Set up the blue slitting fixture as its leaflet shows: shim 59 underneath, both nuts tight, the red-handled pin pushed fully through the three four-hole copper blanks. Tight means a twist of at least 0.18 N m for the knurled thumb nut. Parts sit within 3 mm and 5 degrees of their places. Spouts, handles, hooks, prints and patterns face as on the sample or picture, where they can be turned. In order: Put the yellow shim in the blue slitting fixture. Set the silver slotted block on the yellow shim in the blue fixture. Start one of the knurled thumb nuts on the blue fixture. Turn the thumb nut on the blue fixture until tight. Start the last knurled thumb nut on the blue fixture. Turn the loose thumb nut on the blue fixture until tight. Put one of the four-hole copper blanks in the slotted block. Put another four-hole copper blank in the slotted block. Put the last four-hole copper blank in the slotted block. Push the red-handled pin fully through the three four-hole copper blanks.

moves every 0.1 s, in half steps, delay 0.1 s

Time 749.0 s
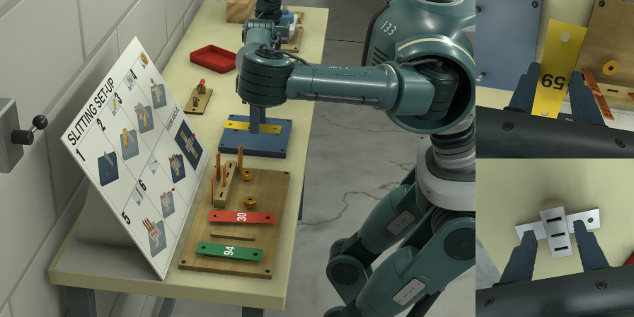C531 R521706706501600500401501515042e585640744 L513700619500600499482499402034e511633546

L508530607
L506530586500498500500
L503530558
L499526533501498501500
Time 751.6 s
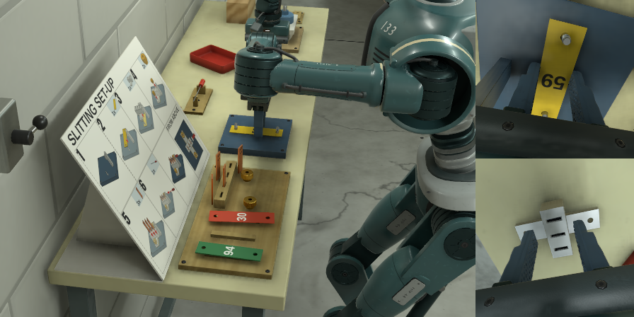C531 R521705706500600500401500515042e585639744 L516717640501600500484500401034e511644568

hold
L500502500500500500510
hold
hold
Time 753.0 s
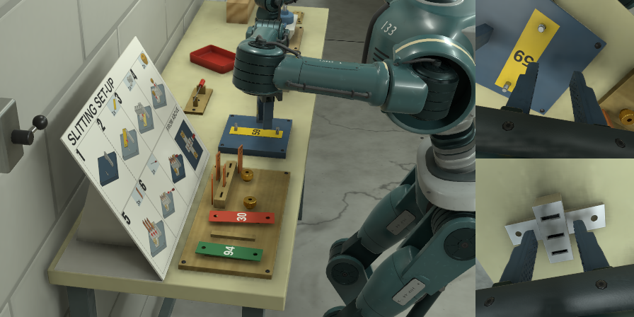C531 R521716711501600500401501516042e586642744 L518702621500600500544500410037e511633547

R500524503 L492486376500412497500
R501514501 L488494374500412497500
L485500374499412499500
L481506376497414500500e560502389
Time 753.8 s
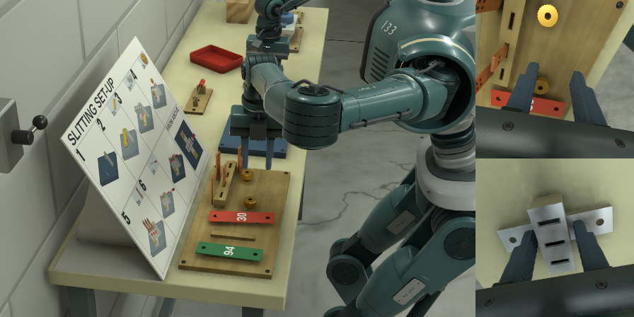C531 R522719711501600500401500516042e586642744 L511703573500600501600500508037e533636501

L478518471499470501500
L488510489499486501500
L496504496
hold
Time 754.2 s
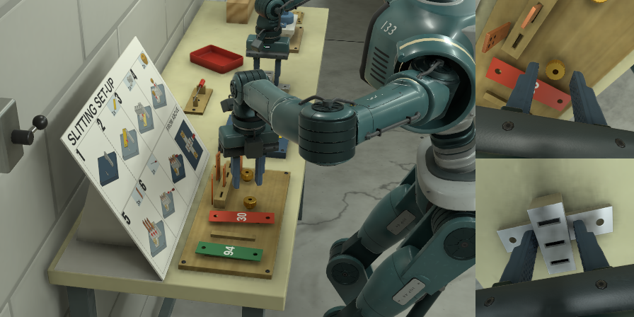C531 R522719711501600500401500516042e586642744 L507707567500600500596500528037e535637499

hold
R499500499499500501480
hold
hold
hold
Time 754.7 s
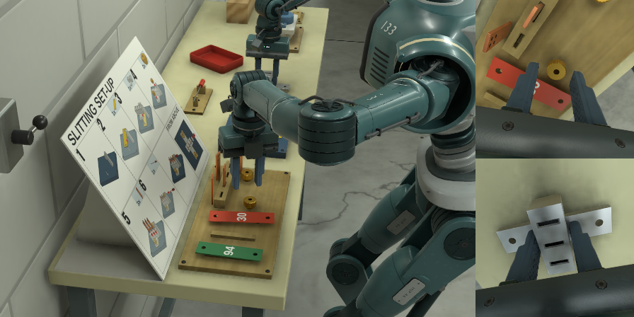C531 R521719711500600500401500516030e586642744 L507707567500600500596500528037e535637499

hold
hold
R500480500 L506512494
R500458494 L510526490
R497432472 L508532489
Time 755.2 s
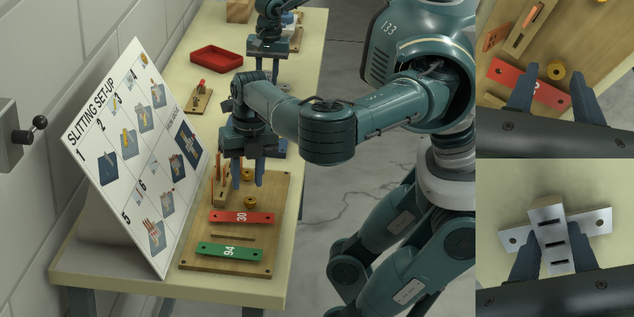C531 R521716711500600500401500516030e587641745 L508708566500600500596500528037e536638498

R496416449 L504530493
R491416422 L503528494
R488428400e436460474 L501524496
R486440384e420452462 L500516497
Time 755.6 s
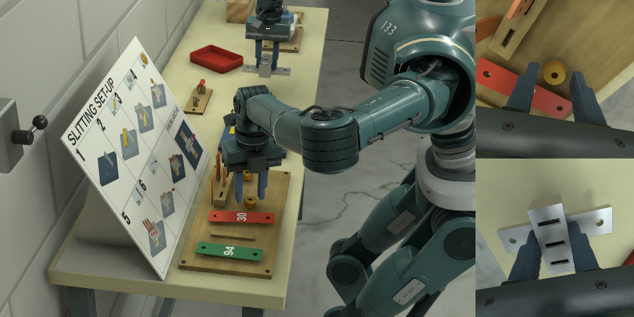C531 R520699697500600499401500516030e578635741 L509715565500600500596500528037e536641497

R486452379501500499500
R485464374
R483472373
R485480372
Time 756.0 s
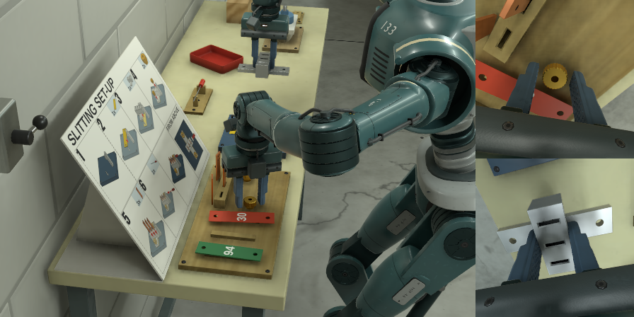C531 R516689667500600501401500516030e558627729 L509716565500600500596500528037e536641497

R485488374499498501500e419476414
R487508390e432486418
R487528410e445502430
R492554448e462520455
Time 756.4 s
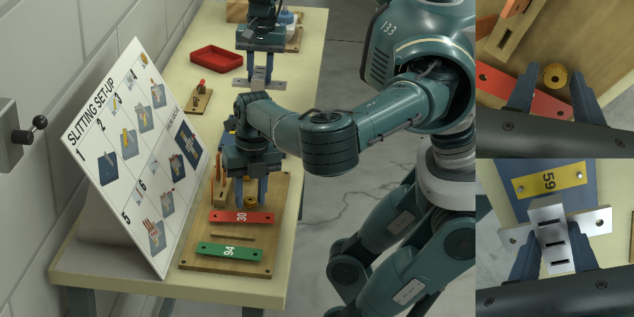C531 R513689644500600501401500515030e542624711 L509716565500600500596500528037e536641497

R495570485
R499564501
R500544503
R500522500
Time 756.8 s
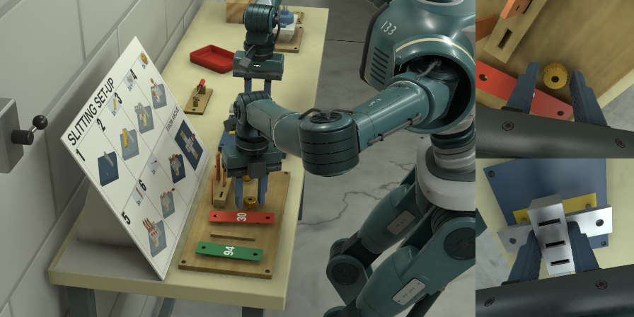C531 R513703640500600500401500515030e539630708 L509716565500600500596500528037e536641497

hold
hold
hold
R500500503
R500504503
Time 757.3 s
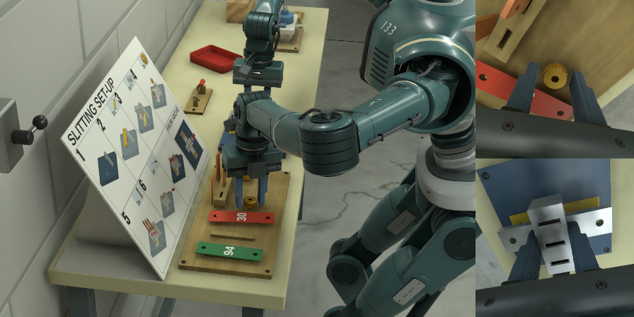C531 R513705640500600500401500515030e539631708 L509716565500600500596500528037e536641497

R500508503
R500510503500502500500
R500510503
R501508501
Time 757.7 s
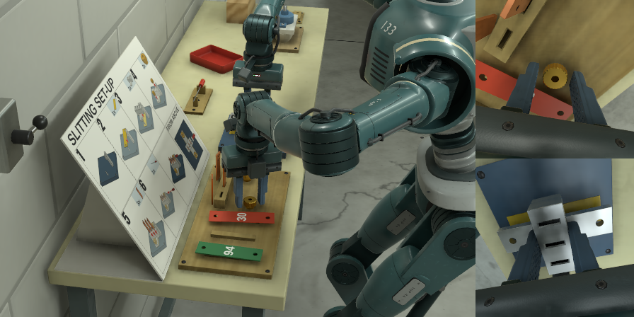C531 R513707641500600500401500516030e539632709 L509716565500600500596500528037e536641497

R501508501
R500508500
R500510500
R500510500
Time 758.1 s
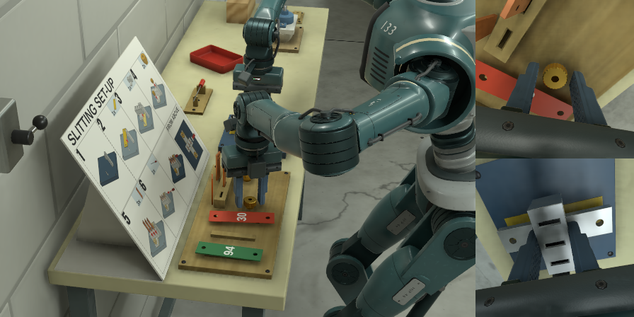C531 R513710641500600500401500516030e538633709 L509716565500600500596500528037e536641497

R500510500
R500508500
R500508500
R500510500
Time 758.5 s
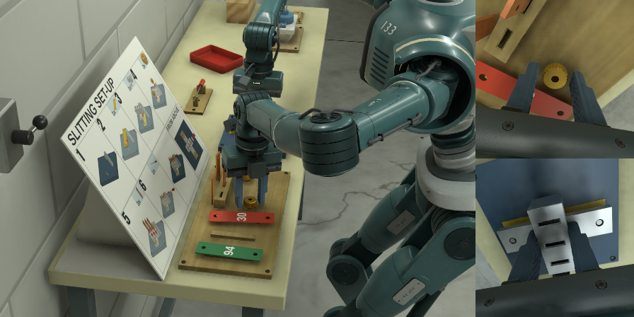C531 R513712641500600500401500516030e538635708 L509716565500600500596500528037e536641497

R500510500
R500510500
hold
hold
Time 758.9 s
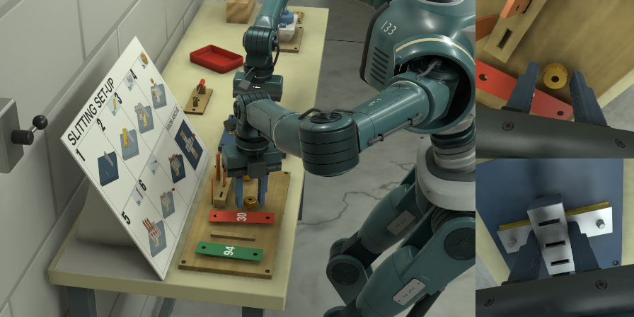C531 R513714641500600500401500516030e538636708 L509716565500600500596500528037e536641497

R500502500500500500511
hold
hold
hold
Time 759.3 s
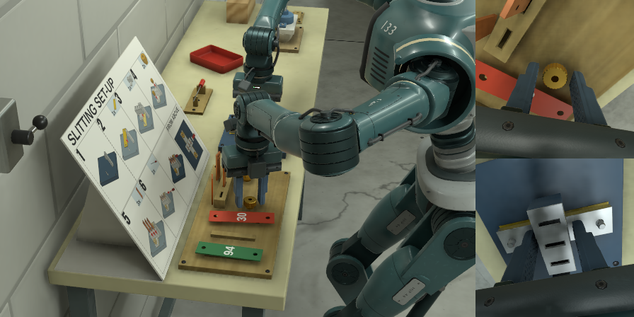C531 R513714641500600500401500516041e538636708 L509716565500600500596500528037e536641497

R500500500
hold
hold
L500500500500500500483
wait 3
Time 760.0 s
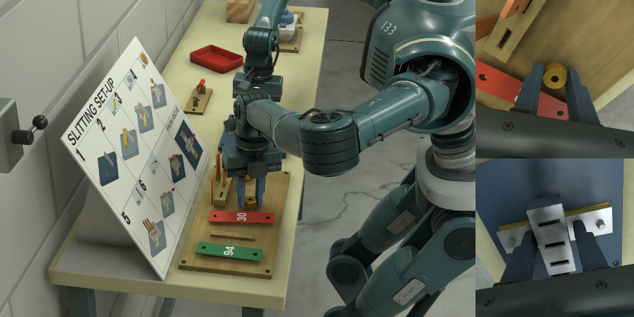C531 R513714641500600500401500516041e538636708 L509716565500600500596500528026e536641497

hold
L500500500500500500493
L500500500500500500504
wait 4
R500482500 L501484501500496500500
R499462501500500500484 L502466507500490500500
R497444506 L506458528500468500500e485476516
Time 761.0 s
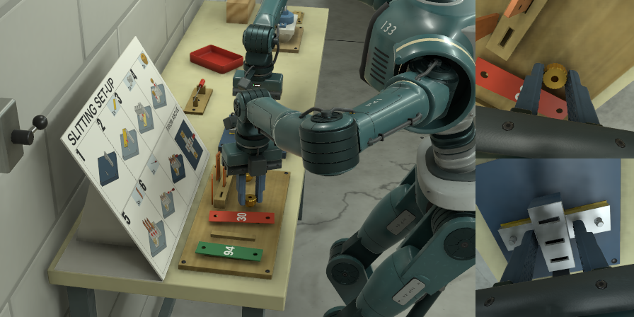C531 R513710641500600500401500516039e538634709 L509712565500600500595500531026e536640497

R493432516 L512460554501444499500e468472533
R478424540 L517466577500428500500
R462424566 L520472594500416500500
R449436584 L523480603501410499500
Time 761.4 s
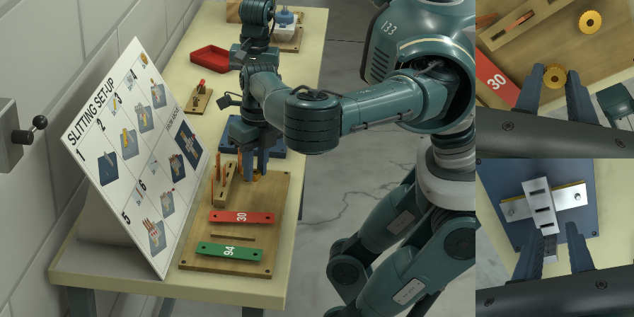C531 R506692652500600500401500516025e544627715 L513704584500600499560501580026e526635509

R442452597e535488536 L525486604501410499500e444480593
R438470604e529496531 L525492604501410501500e451480600
R436484607e522504524 L523494603501410501500e460484603
R434494609 L525496604501408499500
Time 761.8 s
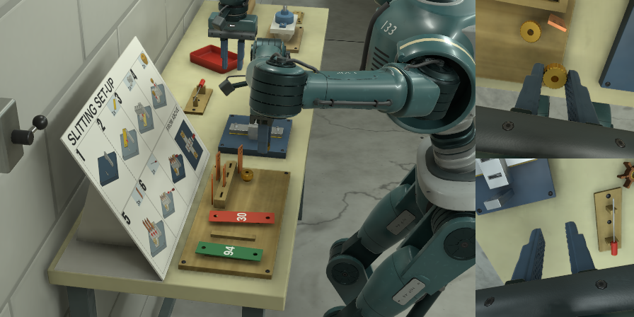C531 R494687672500600500401500516025e551627722 L518703604500600499505501600026e515631531

R433502607 L525498604501408499500
R434514606 L523502603500410500500
R437524603 L523506600501412501500
R445536589 L519510587501422501500
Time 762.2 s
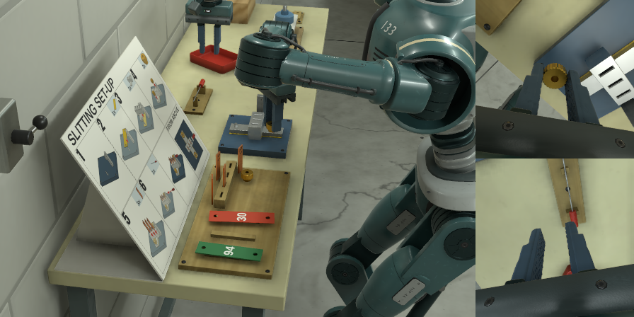C531 R479690698500600500401500516025e550631723 L524703629500600499435501576026e511630555

R456542569 L515514570503436500500
R471540542 L511516546501454499500
R485534522 L506516528500470500500
R493520507 L502510513500484500500
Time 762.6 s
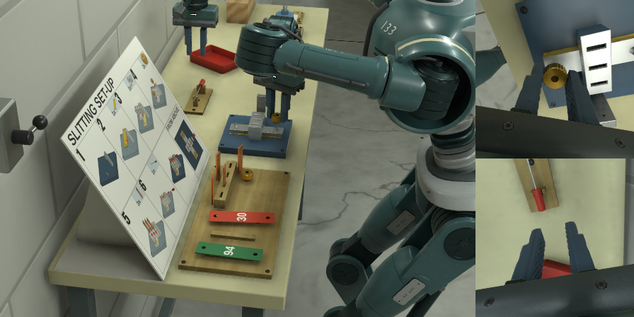C531 R474697707500600500401500516025e547636721 L526707638501600499415501553026e512632567

hold
R499500499
hold
hold
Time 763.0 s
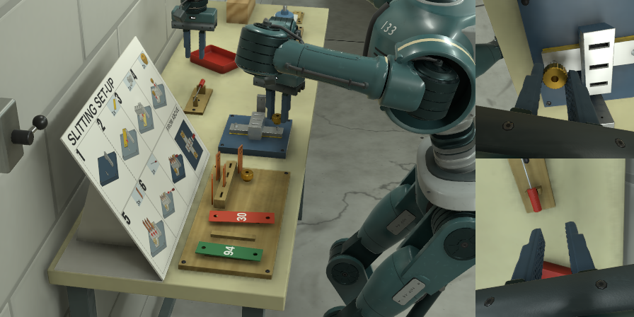C531 R473698707500600501401500516025e547636721 L526707639501600499414501551026e512632568

L501506499501500501500
L503512500
L501514501
L500512500
L499512499
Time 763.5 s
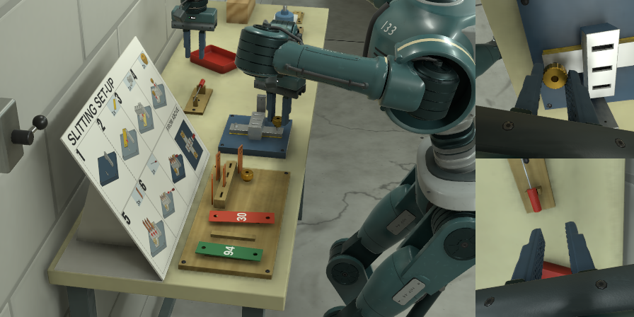C531 R473698707500600501401500516025e547636721 L526710639501600500414501551026e512634568

L500512500
hold
hold
hold
L500506500500546500500
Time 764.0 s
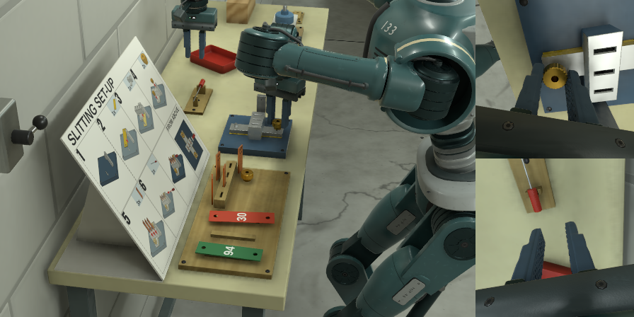C531 R473698707500600501401500516025e547636721 L526711639501600500414501551026e511634568

L500506500500592500500
L499506501500608500500e499508499
L499506501500610500500
L499506501501610501500
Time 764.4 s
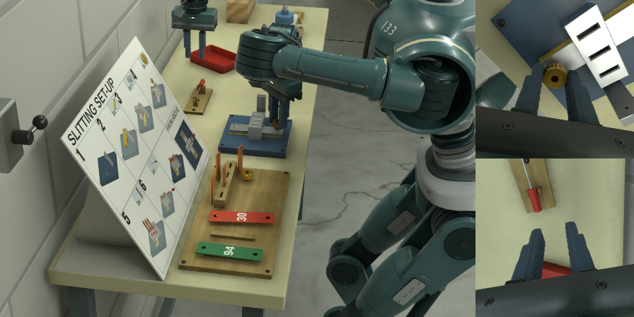C531 R473698707500600501401500516025e547636721 L526711638501600500472501596026e511635568

L499508501501610501500
L499508501500610500500
L499508501500610500500
L499508501501612501500
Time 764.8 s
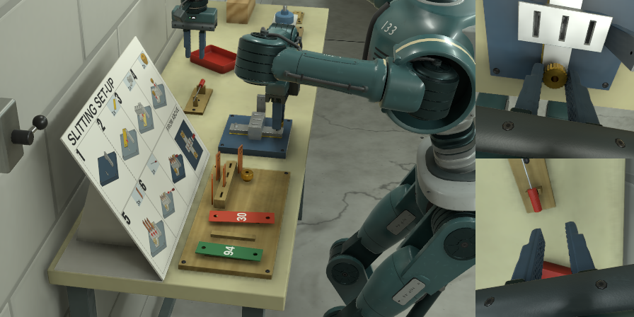C531 R473698707500600501401500516025e547636721 L526711638501600500542500591026e511637567

L499508501500612500500
L499508501500610500500e500500500
L499508501500610500500
L499508501500610500500
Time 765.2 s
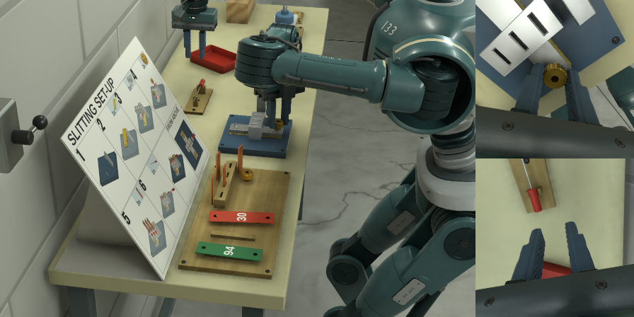C531 R473698707500600501401500516025e547636721 L526711638501600500596499529026e511638567

L500508503500610500500
L500508503500610500500
L500508503500610500500
L500508503500610500500
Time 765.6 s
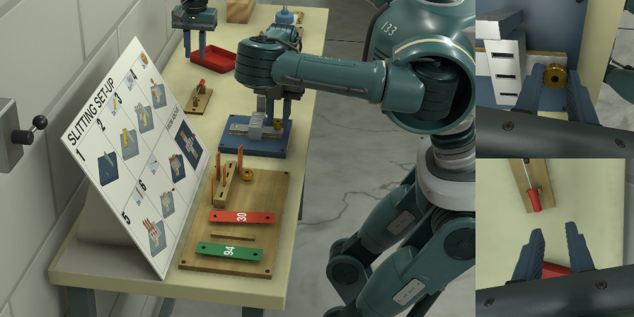C531 R473698707500600501401500516025e547636721 L526711638501600499581499441026e511639567

L500508503500610500500
L501508501500612500500
L501508501500610500500
L501508501500610500500
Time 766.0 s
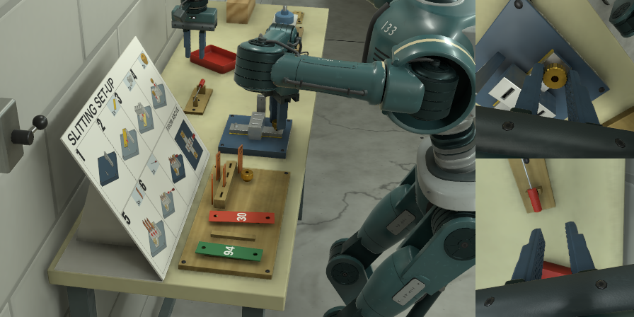C531 R473698707500600501401500516025e547636721 L526711638500600500521500402026e511640567

L501508501500612500500
L500508500500610500500
L500508500500610500500
L500508500500610500500e500500500
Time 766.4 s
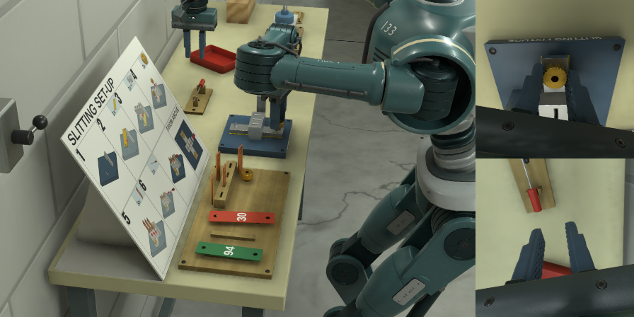C531 R473698707500600501401500516025e547636721 L526711639501600500434500425026e510641566

L500508500500610500500
L500508500500610500500
L500508500500596500510
L500508500500518500506
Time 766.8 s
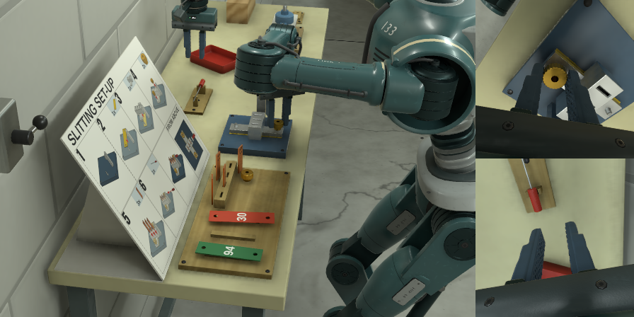C531 R473698707500600501401500516025e547636721 L526711639501600500401501486026e511641566

L500508500500436500500
L500500500500400500500
L500498500500392500500
L500500500500390500500
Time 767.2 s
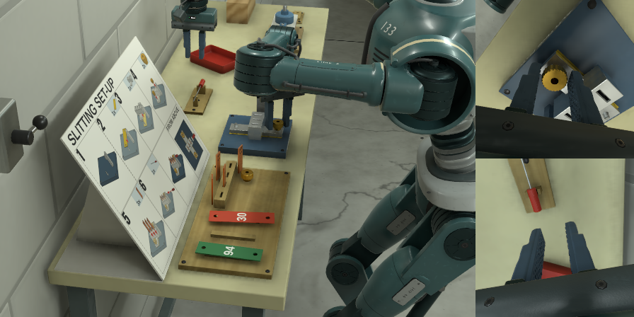C531 R473698707500600501401500516025e547636721 L526712639501600500423500436032e511642567

L500500500500390500500e501488504
L500500500500392500500
L501500501500392500500
L500500500500390500500
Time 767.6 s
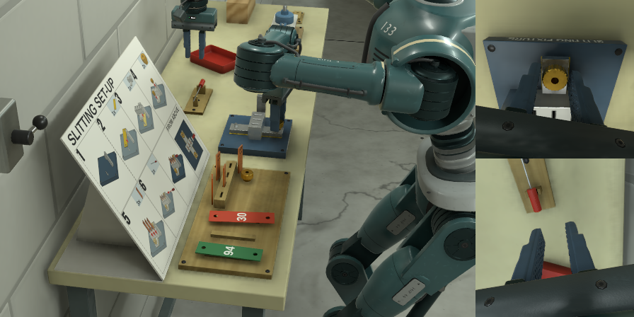C531 R473698707500600501401500516025e547637721 L526712639501600500485500401032e511640567

L500500500500390500500
L500500500500390500500
L500500500500392500500
L500500500500390500500
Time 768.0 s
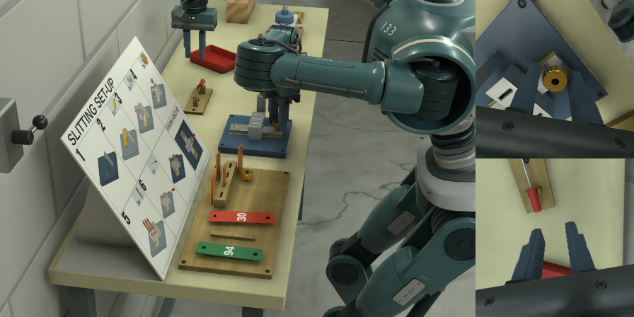C531 R473698707500600501401500516025e547636721 L526712639501600499564499423032e511640567

L500500500500390500500
L500500500500390500500
L500500500500392500500
L500500500500392500500
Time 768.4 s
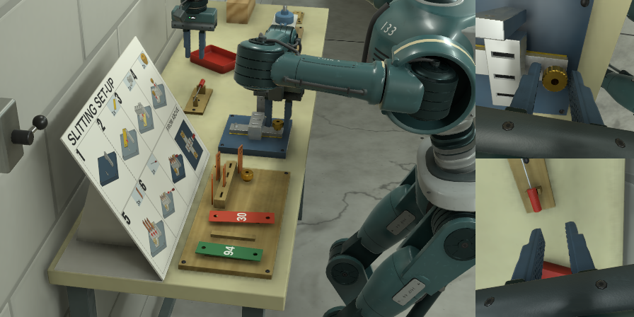C531 R473698707500600501401500516025e547636721 L526712639501600500600499495032e511639567

L500500500500390500500e501486501
L500500500500390500500
L500498500500392500500
L500500500500392500500
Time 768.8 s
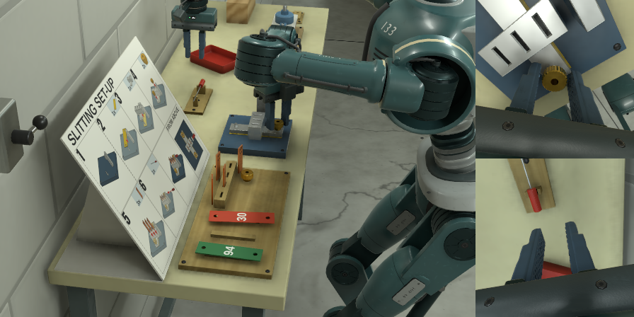C531 R473698707500600501401500516025e547636721 L526711639501600500563499577032e511637568

L500500500500390500500
L500500500500390500500
L500500500500390500500
L500500500500390500500
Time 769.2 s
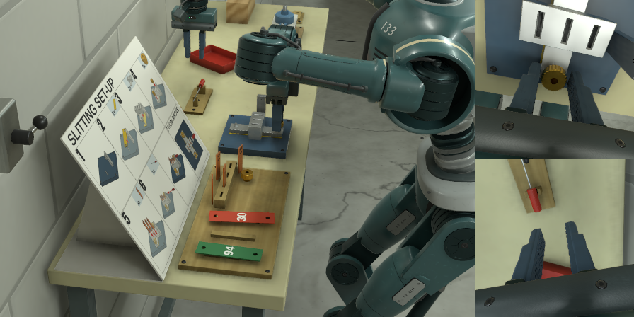C531 R473698707500600501401500516025e547636721 L526711639501600500495500600032e511636568

L500500500500392500500
L500500500500392500500
L500498500500398500500
L500500500500436500500
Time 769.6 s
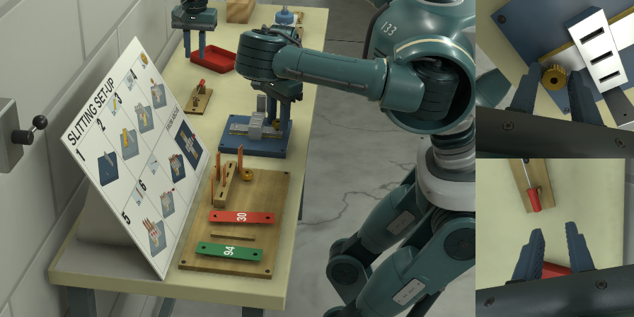C531 R473698707500600501401500516025e547636721 L526711639500600500424500565032e511635568

L500500500500478500500
hold
L500500500
L500500500500508500488
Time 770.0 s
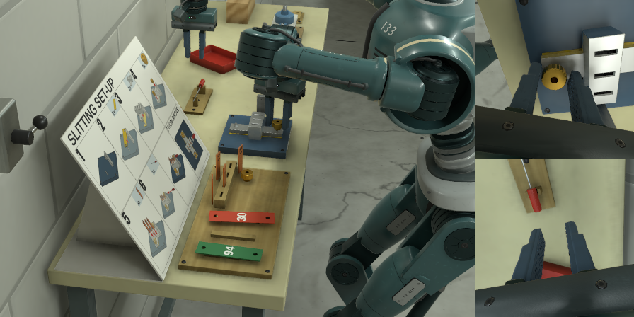C531 R473698707500600501401500516025e547636721 L526711639500600500413500549032e511634568

L500500500500546500500
L500500500500588500500
L497500500500606500500
L497500500500608500500
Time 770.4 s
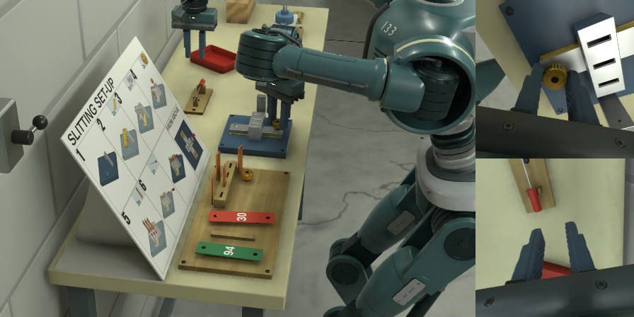C531 R473698707500600501401500516025e547636721 L526711638501600500443500582026e511636568

L499502501500610500493
L499502501500610500504e500498500
L499502501500608500500
L499502501500608500500
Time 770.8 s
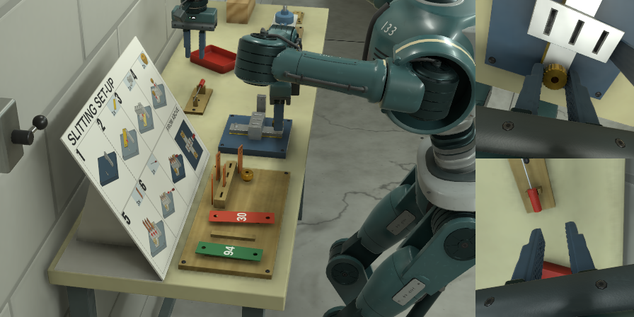C531 R473698707500600501401500516025e547636721 L526711638501600500532500595026e511636567

L499502501500610500500
L499502501500610500500
L499502501501610501500
L499502501501610501500
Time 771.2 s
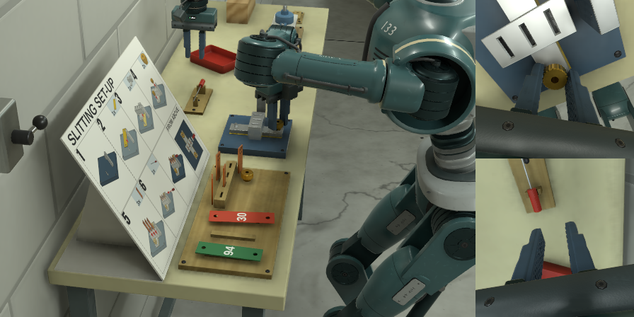C531 R473698707500600501401500516025e547636721 L526711638501600500587499549026e511638567

L499502501500610500500
L500502503500610500500
L500502503501608501500
L500502503501610501500
